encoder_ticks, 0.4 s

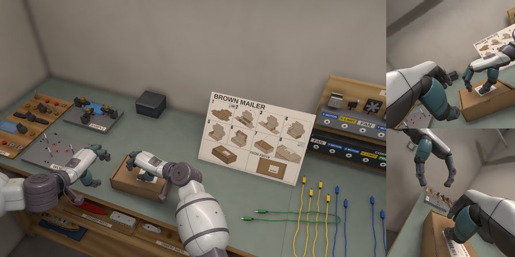R joints 75 25 -46 72 101 -45 -56, 888 14 94, 22 51 -83, 33 76 56, 27, tips 22 36 152, 30 83 154, 6 83 155. L joints 101 49 -90 115 11 -60 90, 808 108 172, 49 -15 -86, -87 0 -50, 66, tips 21 -15 153, 30 -101 155, 6 -101 155. Torso joints 473. Base. Camera 202 -334 1009, 72 14 -68, 22 -97 3
2902,2334,1519,2866,3202,1531,1416,27,22,36,152,30,83,154,6,83,155,3192,2607,1025,3359,2176,1368,3076,66,21,-15,153,30,-101,155,6,-101,155,473,0,0,2048

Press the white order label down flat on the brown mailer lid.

2917,2333,1522,2867,3195,1522,1434,32,21,31,154,30,83,155,6,84,155,3192,2607,1025,3359,2175,1368,3076,66,22,-16,153,30,-102,155,6,-101,155,473,0,0,2048
